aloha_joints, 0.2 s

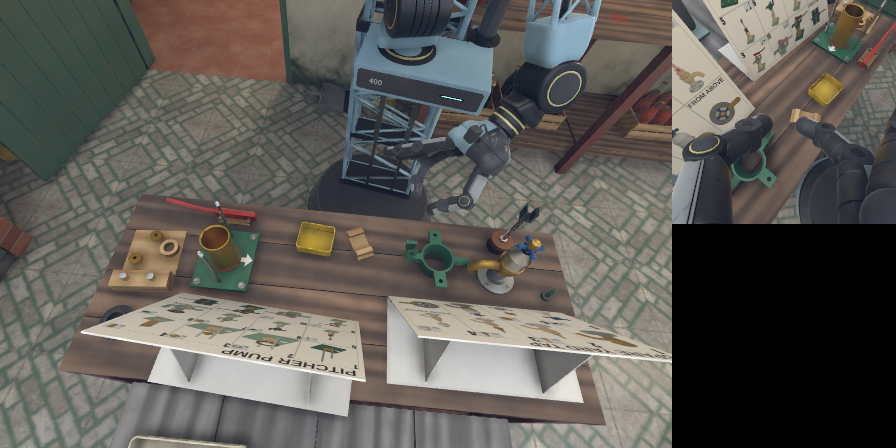R joints -26 16 14 139 104 -50 55, 530 125 237, 52 -48 -71, -67 -74 0, 26, tips 0 -26 176, 30 122 159, 0 24 178, -30 125 157. Torso joints 531. Base. Camera 964 27 780, -50 -10 -86, -27 96 5
[-0.452, 0.280, 0.237, 2.422, 1.819, -0.875, 0.962, 0.17, 0.000, -0.026, 0.176, 0.030, 0.122, 0.159, 0.000, 0.024, 0.178, -0.030, 0.125, 0.157, 0.531, 0.000, 0.000, 0.000]

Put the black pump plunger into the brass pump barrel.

[-0.534, 0.342, 0.293, 2.331, 1.975, -0.997, 0.989, 0.17, 0.000, -0.026, 0.176, 0.030, 0.126, 0.155, 0.000, 0.023, 0.178, -0.030, 0.124, 0.157, 0.531, 0.000, 0.000, 0.000]
